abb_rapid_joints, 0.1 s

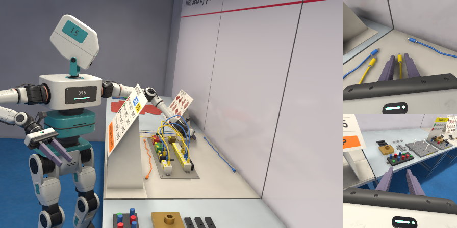R joints 111 86 -117 117 -123 26 36, 576 -358 206, 85 23 -47, 26 -96 0, 44. L joints 77 71 -115 62 -140 67 119, 373 822 17, -10 84 -53, 99 12 1, 31. Torso joints 384. Base. Camera 1612 -978 752, -61 75 -25, 75 65 11
T_ROB_R: MoveAbsJ [110.6,86.3,-117.3,116.6,-123.3,25.5,35.9], vmax, fine, tool0;
T_ROB_R: g_MoveTo 43.6;
T_ROB_L: MoveAbsJ [76.6,71.4,-115.4,62.3,-140.4,67.3,119.2], vmax, fine, tool0;
T_ROB_L: g_MoveTo 31.5;
Set_torso [383.8];
Set_base [0.0,0.0,0.0];

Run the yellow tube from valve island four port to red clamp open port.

T_ROB_R: MoveAbsJ [110.6,86.3,-117.3,116.6,-123.4,25.6,35.9], vmax, fine, tool0;
T_ROB_L: MoveAbsJ [76.5,70.9,-115.4,61.6,-139.7,67.4,118.4], vmax, fine, tool0;
T_ROB_L: g_MoveTo 0.5;
Set_base [-0.2,0.0,0.0];
